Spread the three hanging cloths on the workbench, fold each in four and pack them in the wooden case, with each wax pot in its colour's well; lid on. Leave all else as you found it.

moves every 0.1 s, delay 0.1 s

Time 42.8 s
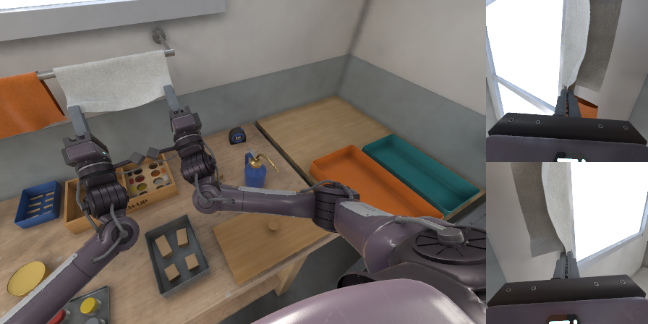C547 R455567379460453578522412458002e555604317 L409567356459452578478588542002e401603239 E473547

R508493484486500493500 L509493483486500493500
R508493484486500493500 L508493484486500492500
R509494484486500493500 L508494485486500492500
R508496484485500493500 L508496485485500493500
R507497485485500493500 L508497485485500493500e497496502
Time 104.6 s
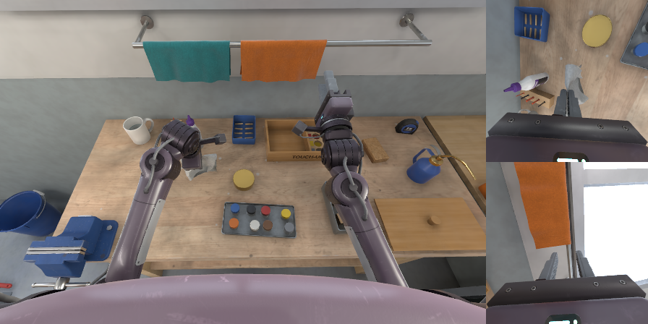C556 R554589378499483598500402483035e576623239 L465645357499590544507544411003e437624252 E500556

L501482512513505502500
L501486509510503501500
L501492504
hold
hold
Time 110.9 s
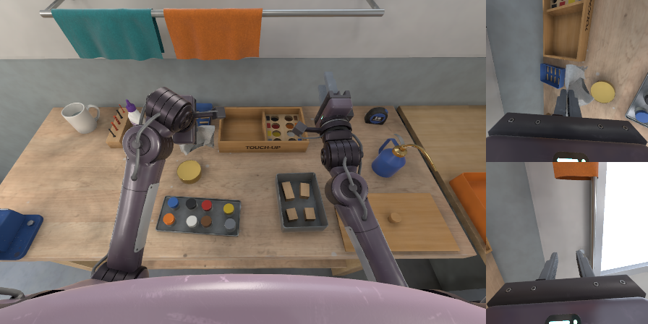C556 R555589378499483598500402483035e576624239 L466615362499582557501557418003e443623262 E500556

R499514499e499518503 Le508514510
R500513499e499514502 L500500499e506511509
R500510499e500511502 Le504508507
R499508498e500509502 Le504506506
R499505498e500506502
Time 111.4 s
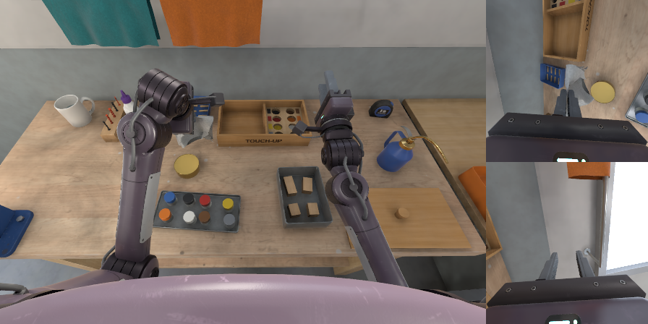C556 R554589378499483598500402483035e576623239 L466607362499582557501557418003e446621266 E500556

Re500503502
R500500499
hold
hold
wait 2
Le509499501
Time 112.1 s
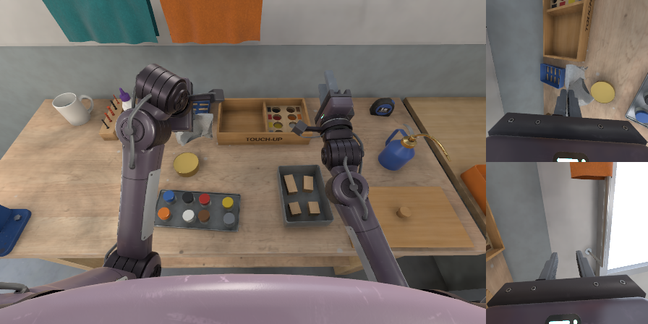C556 R554589378499483598500402483035e576623239 L466606362499582557501557418003e447620266 E500556

Le515499501
Le515498502
Le512498503
L502499500501497497500
L504499502501493495500
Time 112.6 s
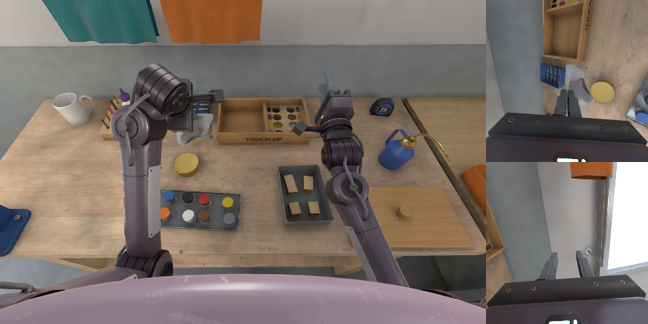C556 R554589378499483598500402483035e576623239 L467606362499582557503557418003e453620267 E500556

L507500503501490492500
L510500505502488490500
L511500506502487489500
L512499507502487489500
L513499507503487489500
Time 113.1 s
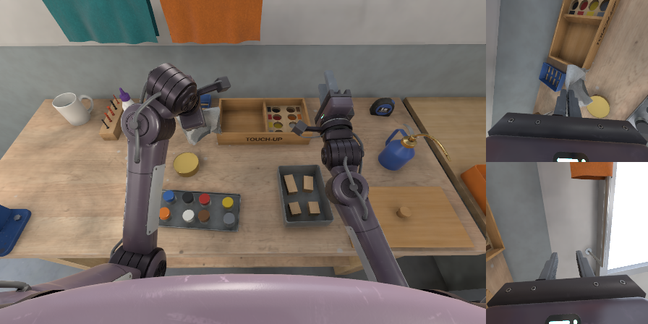C556 R554589378499483598500402483035e576623239 L473606366501580560535556425003e448619269 E500556

L514499508503486489500
L514500508502486489500
L514500508502487489500
L515500508502487489500
L516499509502487489500
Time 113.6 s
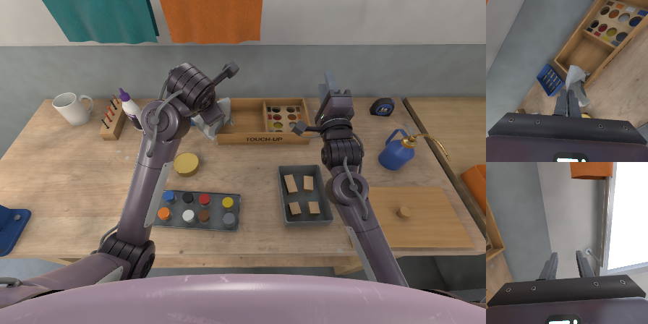C556 R554589378499483598500402483035e576623239 L481607371501578563561549438003e442617274 E500556

L516500510502487489500
L516500510503487489500
L516500510503487489500
L517500510502487489500
L518501510500487489500
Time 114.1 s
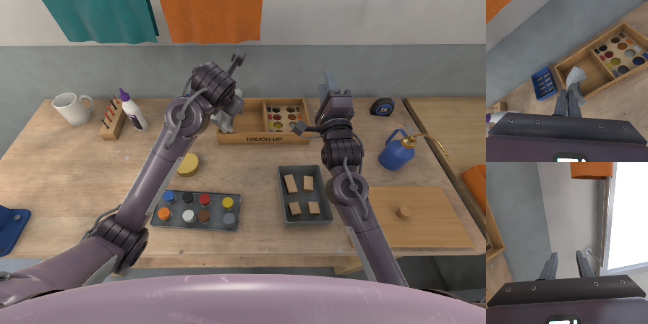C556 R554589378499483598500402483035e576623239 L490607377500575566584536459003e439612281 E500556

L521501511498488488500
L524502511497489488500
L526504511497489489500
L526505512497489489500
L525505512497489489500
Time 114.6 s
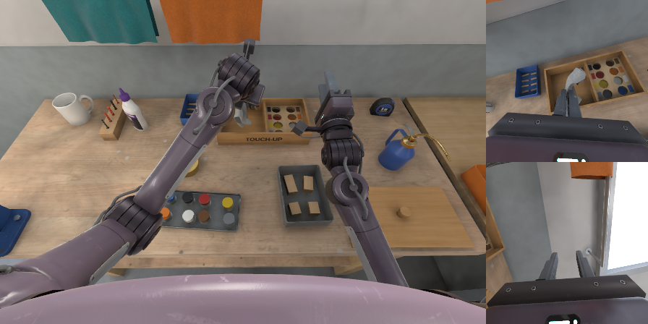C556 R554589377499483598500402483035e576623239 L503609384502578562596515478003e449607288 E500556

L524506513497489489500
L522508513496489488500
L516510513496489488500
L508512512494491490500
L500518509490495494500
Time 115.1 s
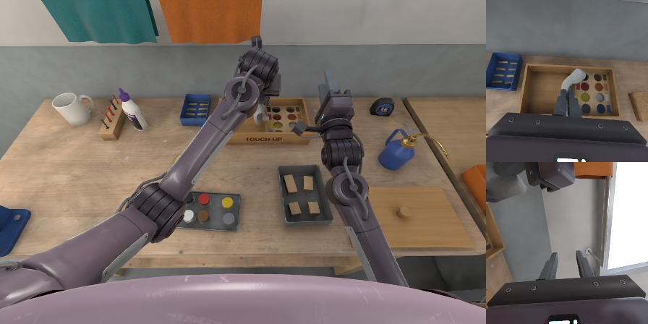C556 R554589377499483598500402483035e576623239 L513615392507583556600493498003e461601292 E500556

L496522506488499498500
L496514503492501500500
hold
hold
hold
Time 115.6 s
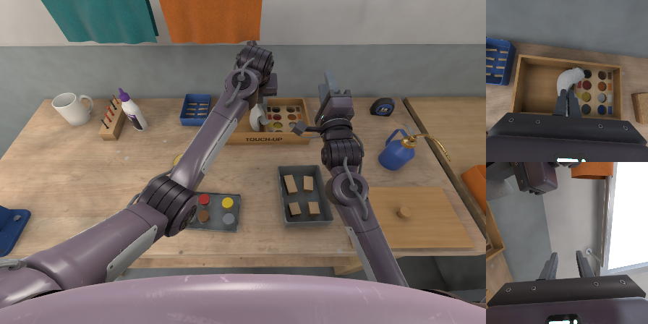C556 R554589377499483598500402483035e576623239 L513621394508589546600491499003e465598293 E500556

L499499498
hold
hold
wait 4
L504500499500499500500
L507503500499499500500
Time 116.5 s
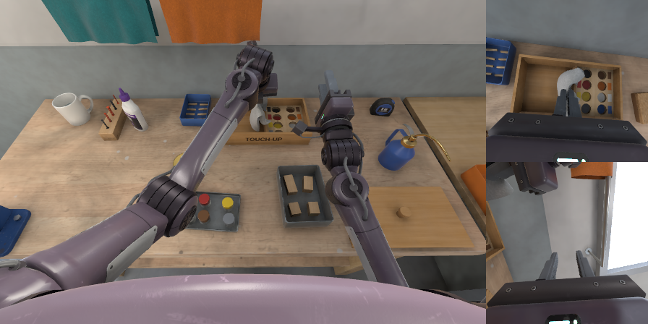C556 R554589377499483598500402483035e576623239 L513621394508589546600492500003e466598293 E500556

L504509501496500500500
L497515502494500500500
L490517502495500501500e498492507
L484517501495500501500e494495506
L481517500495500501500
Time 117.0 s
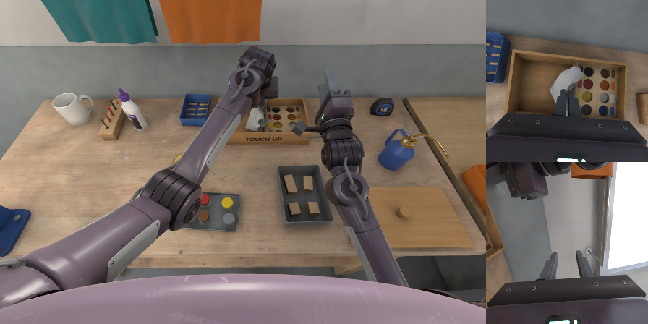C556 R554589377499483598500402483035e576623239 L512629395506592539600493501003e466595295 E500556

L481516500495501501500
L482515500496501501500
L482515500496500501500
L481516500496500502500
L480515501496500502500
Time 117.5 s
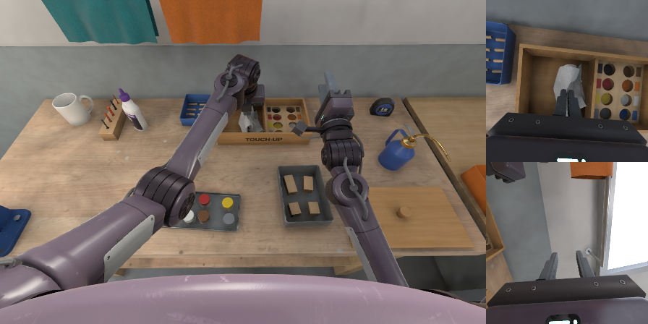C556 R554589377499483598500402483035e576623239 L502639396504596529600496501003e464594297 E500556

L480515500496500502500
L480514499496500502500
L480513499497500502500
L480512499497500501500
L483510499498500501500
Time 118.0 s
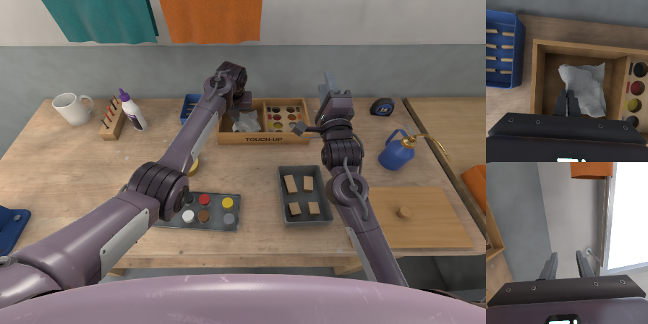C556 R554589377499483598500402483035e576623239 L492647397501597523600499501003e461593298 E500556

L488507499
L494503498
hold
hold
hold
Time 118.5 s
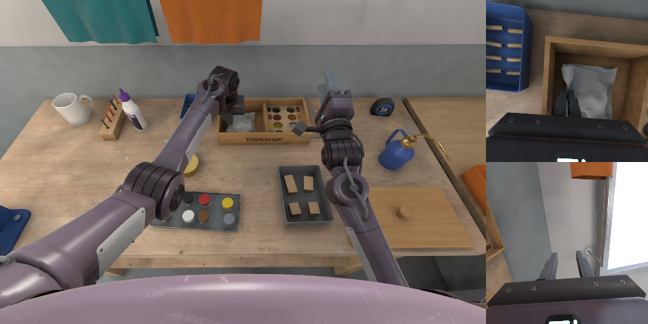C556 R554589377499483598500402483035e576623239 L488649397500598522600500501003e460594298 E500556

L499500499499500500515
L498501499
hold
hold
L499496498500500500500
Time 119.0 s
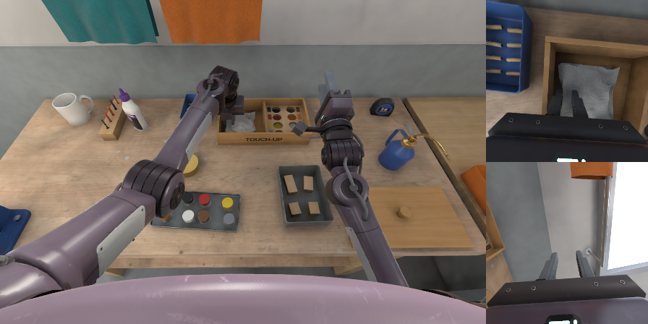C556 R554589377499483598500402483035e576623239 L488650397500598521600500500018e460593299 E500556

L499493498
L500489498
L500485498
L499478496502500500500
L499472493504500500500
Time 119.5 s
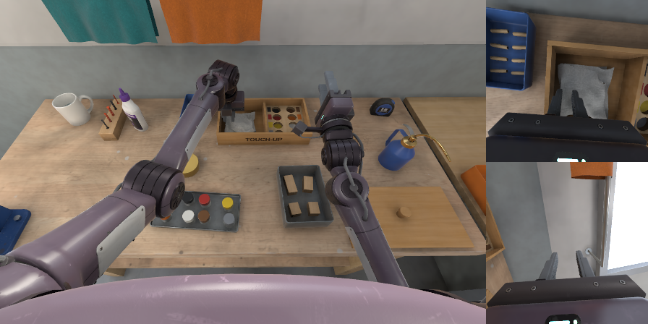C556 R554589377499483598500402483035e576623238 L488641396500597522600500500018e459594298 E500556

L500468490508500500500
L501467488512500500500
L501473488512500500500
L502481490509500500500
L501490494505500500500
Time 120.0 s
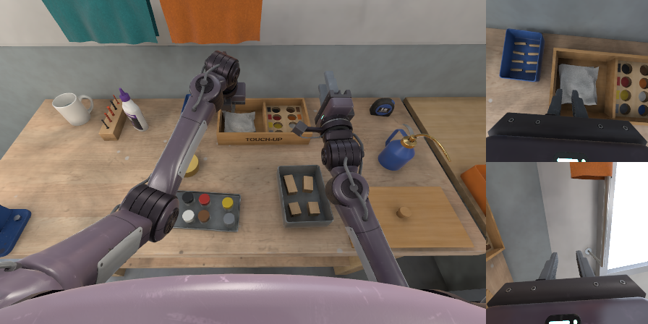C556 R554589377499483598500402483035e576623239 L489628391500592539600500500018e455604290 E500556

hold
hold
hold
hold
R499501498 L499498499
R499506498e499508502 L499498499e502503504
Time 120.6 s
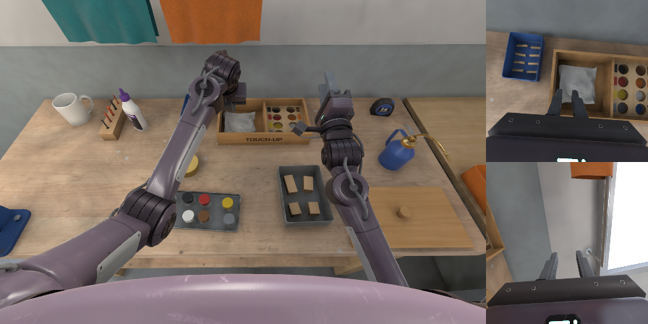C556 R554589377499483598500402483035e576623239 L489627391500592540600500500018e454605290 E500556

R499511499e499514503 Le503508505
R499514500e499517503 Le503510506
R499514499e499517503 Le503510506
R499515498e500516502 Le503510506
R499513498e500514503 Le503508505
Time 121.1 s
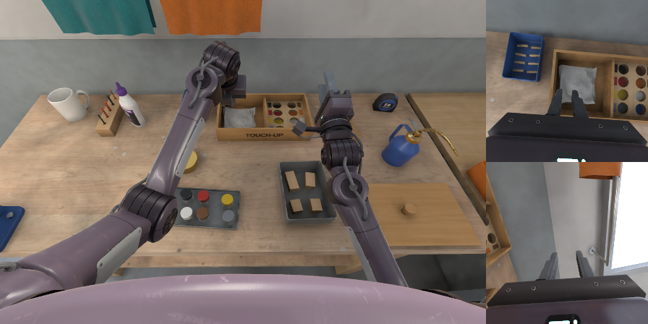C556 R554589377499483598500402483035e576624239 L489620391500592540600500500018e456603292 E500556

R499509499e500511503 L500499498e502506504
R499504499e499506503 Le502503503
L499500499
hold
hold
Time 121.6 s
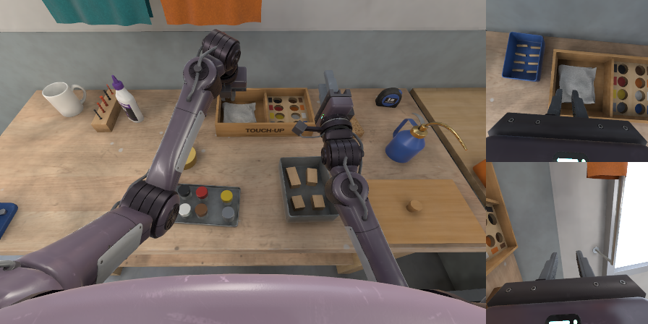C556 R554588377499483598500402483035e576623239 L489616391500591540600500500018e456601293 E500556

R500500499
hold
L500501500500501500495
L501503501501504500500
L503506502502507499500
L505509502502510499500
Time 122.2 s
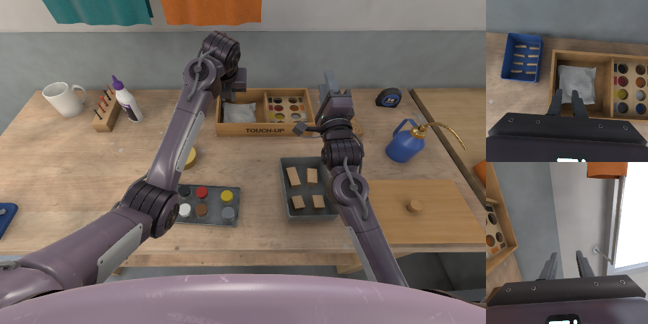C556 R554589377499483598500402483035e576623239 L490617392501591541600500496017e456602292 E500556

L507511503502512499496
L507512504503512499500
L507512504503512499497
L507512503503513499500
L506511503503513499500
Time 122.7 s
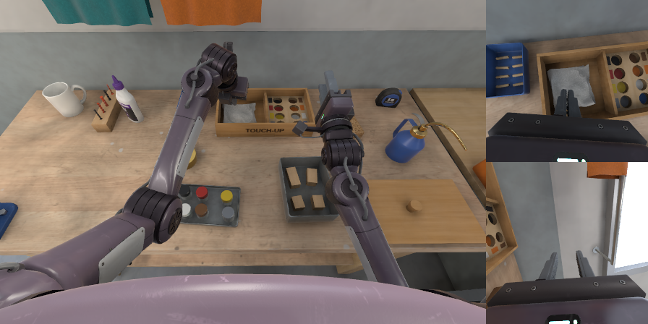C556 R554589377499483598500402483035e576623239 L494624394513589544597499474000e458604290 E500556

L506511503502512499500
L506511503502512499500
L507512503503512499500
L506512503503509500500
L504512502501504500500
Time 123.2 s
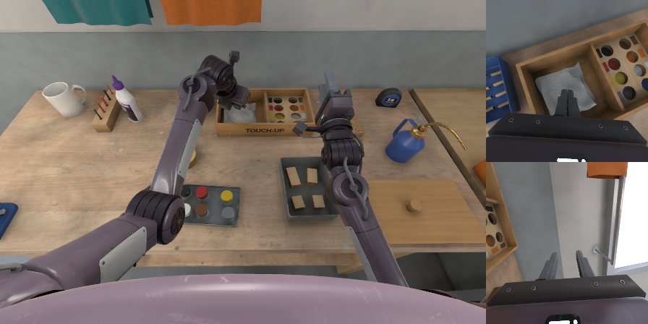C556 R554589377499483598500402483035e576623239 L499632397524587543587500451000e459604290 E500556

L503512502
L504512502
L505511503
L507508505
L508504507
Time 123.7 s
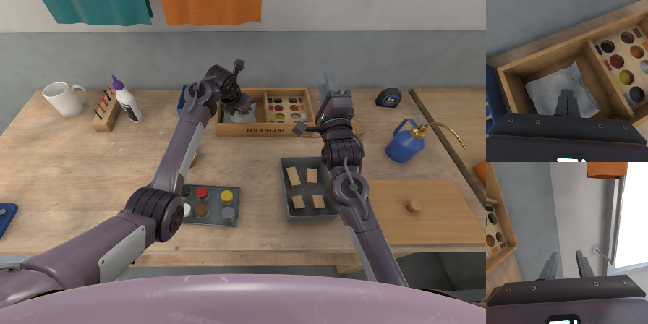C556 R554589377499483598500402483035e576623239 L501638399525587543587500451000e458602292 E500556

L508501509
L508500510
L509499510
L509499509
L509498509
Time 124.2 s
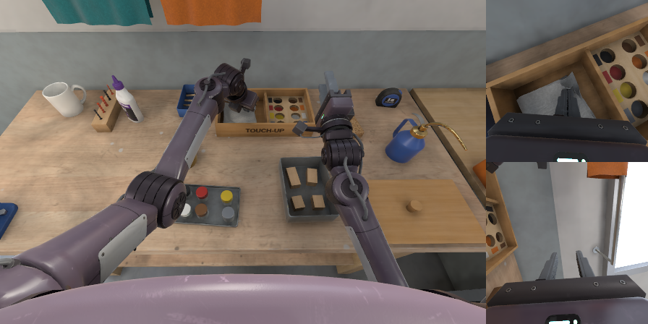C556 R554589377499483598500402483035e576623239 L506639405525587543587500451000e461594297 E500556

L508498510
L508499510
L508499508
L505499505
L503496502
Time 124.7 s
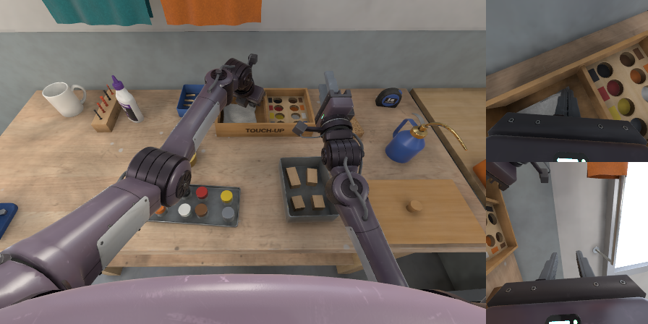C556 R554589377499483598500402483035e576623239 L511639411524587543587500451000e464584303 E500556

L500492499
L497486496
L494480492
L492473487
L488468480
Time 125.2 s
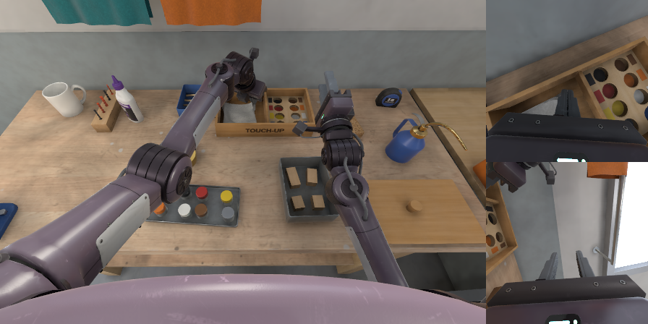C556 R554589377499483598500402483035e576623239 L511632409525587543587500451000e463588301 E500556

L488474482
L493487490
hold
hold
hold
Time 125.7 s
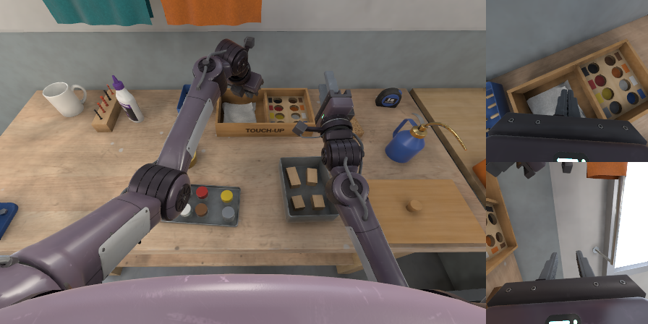C556 R555589377499483598500402483035e576623239 L507624404525587543587500451000e463593298 E500556

R498498499501500500500 L494493494504501501536
R498496499502500500500 L488485487508502502500
R498495499503500500500 L481478480512503504500
R498494499504500500500 L477473477516504505500
R497494500504501500500 L477473477517504506500
